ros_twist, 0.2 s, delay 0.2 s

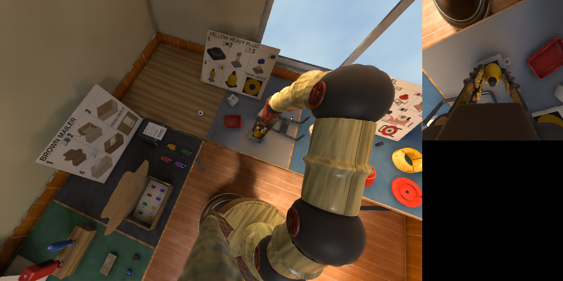R 484 288 846, -1 0 -100, -1 100 0, 42. Base. Camera 19 233 1720, 27 24 -93, 66 -75 0

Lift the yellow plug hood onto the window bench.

twist: {linear: {x: -0.002, y: -0.002, z: 0.000}, angular: {x: 0.00, y: 0.00, z: 0.03}}
gripper: {position: 0.033}
cmd_vel: {linear: {x: 0.000, y: 0.000}, angular: {z: 0.00}}
